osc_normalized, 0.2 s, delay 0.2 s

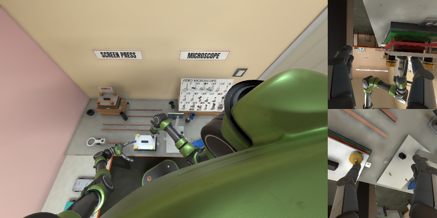R 384 -152 113, -1 -18 -98, 9 -98 18, 118, tips 0 -61 151, 12 74 147, -12 74 146. L 367 97 73, -45 -79 -40, 86 -50 2, 126, tips 0 75 145, 12 -74 147, -12 -74 147. Base. Camera 86 -39 1021, 46 -25 -85, -49 -87 0

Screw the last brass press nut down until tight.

[0.004, 0.005, -0.001, 0.000, 0.000, 0.000, -1.00, 0.000, 0.091, 0.056, 0.000, 0.000, 0.000, 0.000, 0.000, 0.000, 0.004, 0.005, -0.002, 0.000, 0.000, 0.000, -0.99, 0.000, 0.000, 0.000, 0.000, 0.000, 0.000, 0.000, 0.000, 0.000, 0.002, 0.002, 0.000]
